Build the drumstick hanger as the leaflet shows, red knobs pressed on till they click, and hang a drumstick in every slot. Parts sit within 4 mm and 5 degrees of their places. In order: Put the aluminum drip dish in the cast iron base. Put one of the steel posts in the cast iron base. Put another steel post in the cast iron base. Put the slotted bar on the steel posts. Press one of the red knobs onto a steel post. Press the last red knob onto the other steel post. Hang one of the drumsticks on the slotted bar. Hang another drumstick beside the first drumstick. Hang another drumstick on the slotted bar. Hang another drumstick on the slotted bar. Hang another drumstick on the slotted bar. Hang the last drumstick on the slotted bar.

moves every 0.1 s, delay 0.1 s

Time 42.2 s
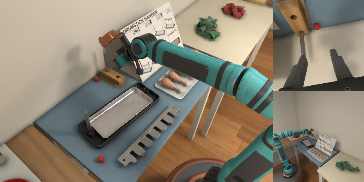C547 R471661453441569541442499418044

R486511553
R484511538
R488507521
R494503509501501501500
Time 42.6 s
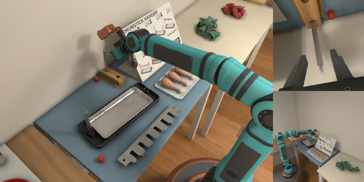C547 R466665468443569545438500421044

R498500502
hold
R500500499500500500500
hold
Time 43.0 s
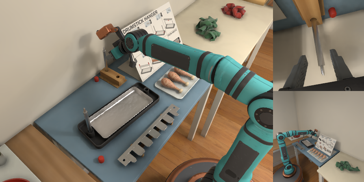C547 R466665469443568545438500422044

R496501503
R489506509
R481511515
R476513519
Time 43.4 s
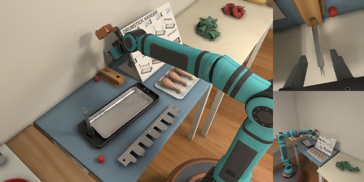C547 R463667471443569545438500422044

R476512519
R479511516
R485508512
hold
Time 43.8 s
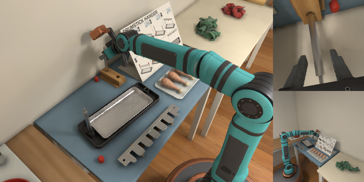C547 R455672477443569545438500422044

hold
hold
R500499499500500500460
R500499499500500500460
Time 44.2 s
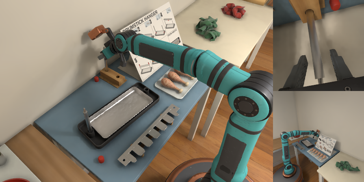C547 R454672477443568545438500422021

R500499499500500500468
hold
R501497500
R501489500
R501479500
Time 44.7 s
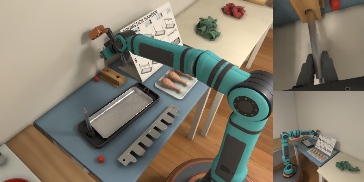C547 R454671478443569545438500422015

R501467499
R501461499
R501469499
R501481499
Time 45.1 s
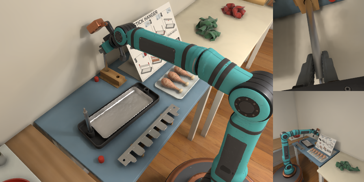C547 R454661477443569545438500422015

hold
hold
hold
hold
R503488498
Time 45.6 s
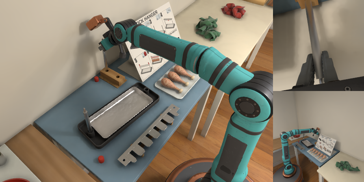C547 R454659477443569545438500422015

R508478495
R520469487500502500500
R533468478500503500500
R545472470500504500500
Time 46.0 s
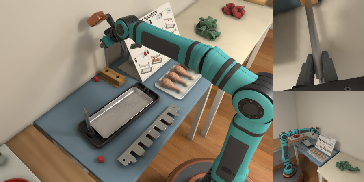C547 R461650473444568546436500423015

R552479466500505500500
R555487464500505500500
R555493463500506500500
R555498463500505499500
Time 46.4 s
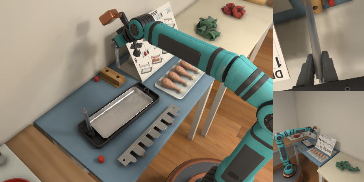C547 R477646463446568549433500426015

R555502463500505499500
R555507463500505499500
R555512464500505500500
R552519465500505500500
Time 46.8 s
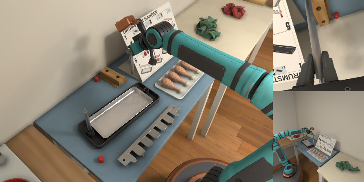C547 R495648451449568552428500430015

R547525469499505500500
R535529476
R522528485
R511519493500501499500
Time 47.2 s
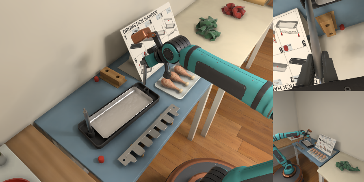C547 R508657443451568554426499433015

R504509497
hold
hold
hold
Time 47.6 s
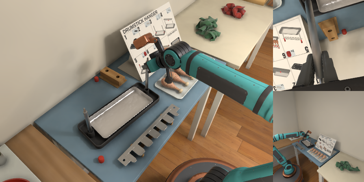C547 R508660442452569554425500434015

R500504500
R500509501
R500514501
R500516500
R501518499
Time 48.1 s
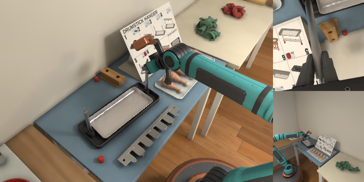C547 R508664443452569554425500434015

R501518499
R501513499
hold
hold
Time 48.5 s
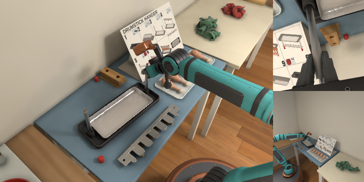C547 R508669443452569554425500434015

hold
hold
R501501500
R501503499
R501506499
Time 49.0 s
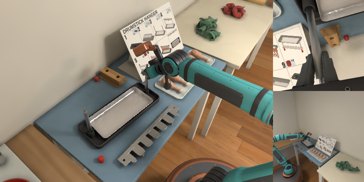C547 R508670443452569554425500434015

R501505499
R501504499
R501502499500500500529
R501500499
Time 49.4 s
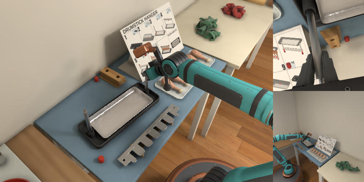C547 R508672443452569555425500434016

hold
hold
hold
hold
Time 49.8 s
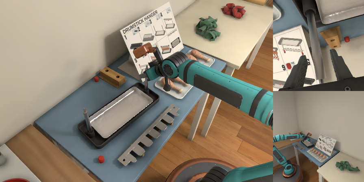C547 R508672443452569554425500434044

hold
hold
hold
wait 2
R506492493
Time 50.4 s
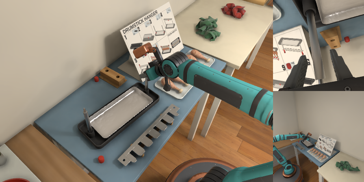C547 R508672443452569554425500434044

R513485485
R520478474
R524477466500499500497
R524482455499498500500
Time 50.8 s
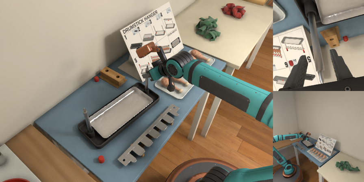C547 R513667436452569554425500434041

R523490446499497499500
R520499438499497499500
R518506436499497499500
R516511435498496499500
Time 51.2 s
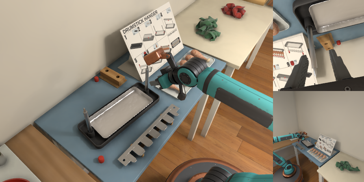C547 R521666415451569552428501431041

R514513436498496499500
R511515439499496500500
R509516443499496500500
R506518449499496500500
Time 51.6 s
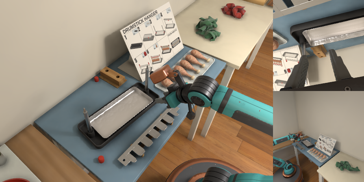C547 R525670397449570550430500428041

R504519454499496500500
R502520458
R500523461499497500500
R496529463499497500500
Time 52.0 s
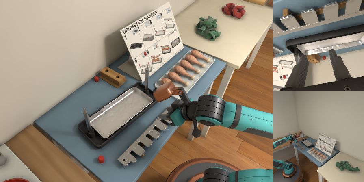C547 R527676382447570548433500426041

R493534466499497500500
R489534476
R488531487
R490521495499499499500
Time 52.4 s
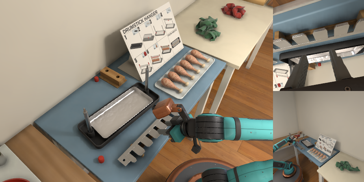C547 R524688374446570547434500425041

hold
hold
hold
hold
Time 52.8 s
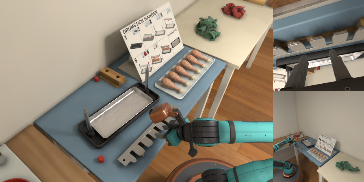C547 R523690374446571546435500424041

R499500500
R498501500
R495506503
R490512506
R487517509
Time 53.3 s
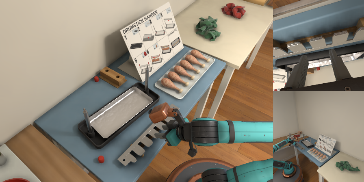C547 R522691375446571546435500424041

R486520510501501500500
R488519509
R490517507
R492515506500500500500
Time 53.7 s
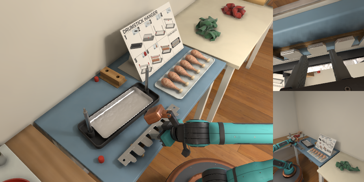C547 R517698378447570547434500425041

R493513505
R495509504
hold
R499501500
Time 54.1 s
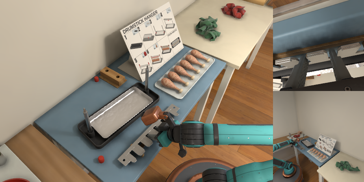C547 R516701379447571546434500425041

hold
R500500499500500500460
hold
hold
hold
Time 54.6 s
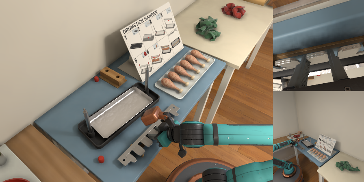C547 R516701379446571546434500424035

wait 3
R499489500
R499478500
R496464502
R493454504
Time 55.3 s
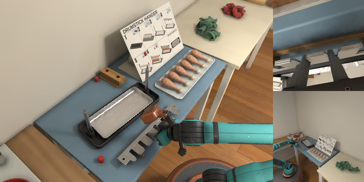C547 R516696379447571546434500424035

R485447510500501500500
R478443515
R471444521500502500500
R467446524
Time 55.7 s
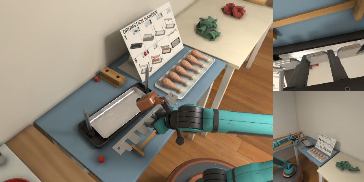C547 R510679384448572546434500425035

R464449527501503500500
R463451529
R462454531501503501500
R462456533
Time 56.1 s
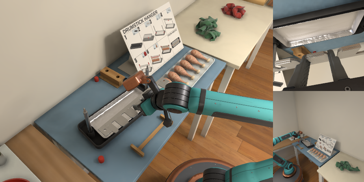C547 R497663393449572548432500427035

R462459534501502501500
R463462534501502501500
R468473530
R475485524
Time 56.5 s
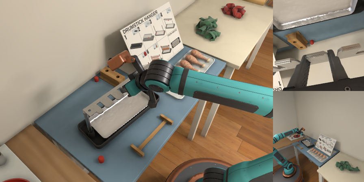C547 R485651404450571549430500428035

R485502514
R493512506
R499513501
hold
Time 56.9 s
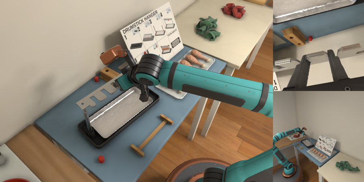C547 R480654408450571549430500429035

R501501499
R501499499
hold
hold
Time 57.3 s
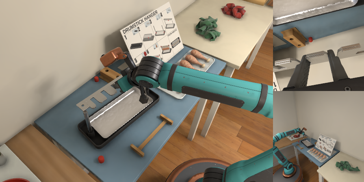C547 R480655408450571549430500429035

hold
R502502499501501501500
R502506499
R502509499
R502509499501500501500
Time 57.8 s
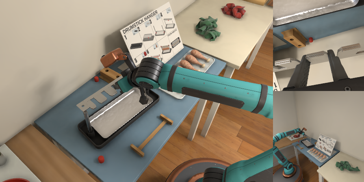C547 R481656408450570550429500429035

R502509499
R502508499
R501505499
hold
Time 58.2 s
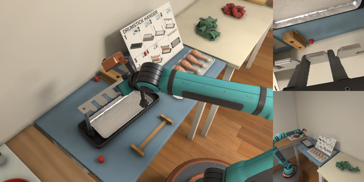C547 R481660408449570550429500429035

hold
hold
hold
R501500499
R501503499
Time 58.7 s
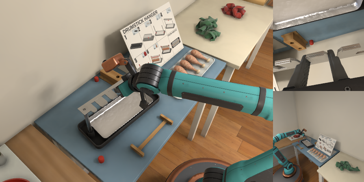C547 R481661408449570550429500429035

R501505499
R501505499
R501503499
R501502499500500500510
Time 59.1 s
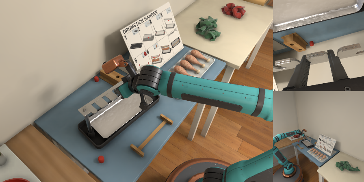C547 R481663408449570550429500429035

R501500499500500500507
hold
hold
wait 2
R506491495
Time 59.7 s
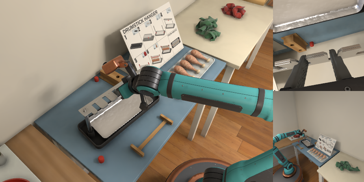C547 R481663408449570550429500429042

R511483488
R516475479500499500500
R517475470500498500497
R512484458500495500500
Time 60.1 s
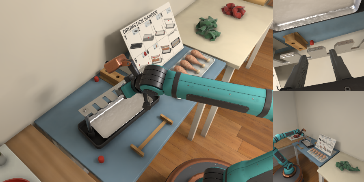C547 R485657402449570550430500429040

R506497448500492500500
R499511441500490500500
R493521439499488499500
R488528440499487499500
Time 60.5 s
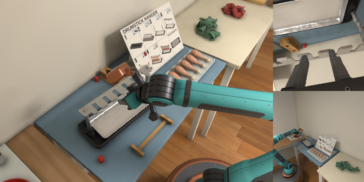C547 R486658385444570545437501422039

R485534442499487499500
R483537444499487499500
R481540446498487499500
R480542448498487498500
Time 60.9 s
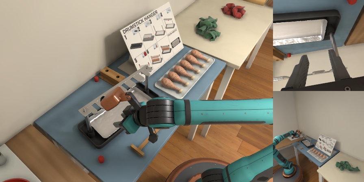C547 R480671364439571535451501413039

R478543450498487498500
R477546455498488498500
R476546462498489499500
R478542474499492499500
